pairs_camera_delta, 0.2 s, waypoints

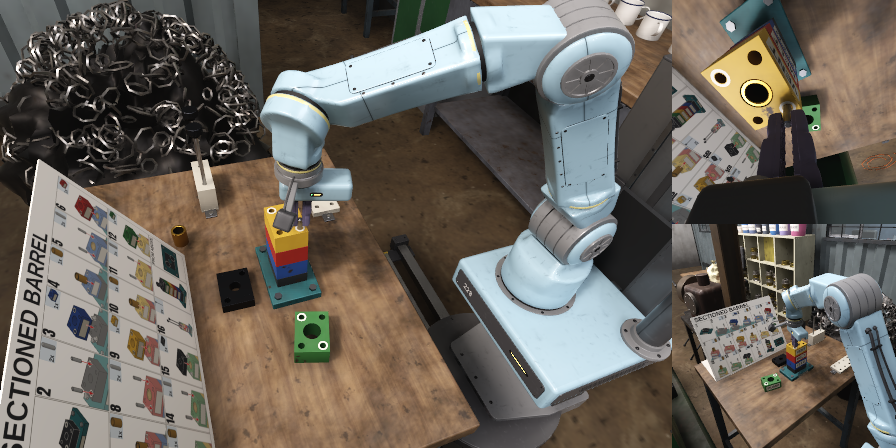R -60 -10 694, -8 69 72, 99 0 11, 6. Base. Camera 667, 7 -69 -72

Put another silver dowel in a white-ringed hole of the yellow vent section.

position x=+0 y=+3 z=+4 grip=-6
